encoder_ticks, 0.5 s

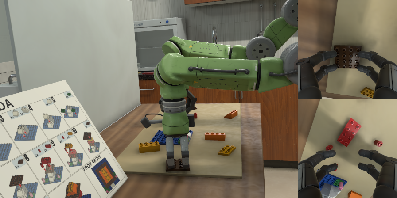R joints -4 18 15 69 136 126 -78, 561 -164 48, 0 1 -100, -79 -61 -1, 50, tips 18 -33 132, 18 33 132, -18 33 132, -18 -33 132. L joints 6 -16 47 65 140 118 -119, 458 235 15, 0 0 -100, 28 -96 0, 47, tips 18 32 133, 18 -31 131, -18 -32 131, -18 32 131. Torso joints 772. Base. Camera 234 1015 366, 35 -92 -20, -94 -34 -8
2005,2252,2216,2829,3593,3483,1156,50,18,-33,132,18,33,132,-18,33,132,-18,-33,132,2113,1867,2584,2787,3641,3395,689,47,18,32,133,18,-31,131,-18,-32,131,-18,32,131,772,0,0,2048

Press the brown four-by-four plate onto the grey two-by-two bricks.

2064,2343,2150,2761,3632,3414,1521,50,18,-33,132,18,33,132,-18,33,132,-18,-33,132,2103,1853,2623,2796,3611,3447,666,32,18,30,132,18,-25,129,-18,-25,130,-18,25,129,772,0,0,2048
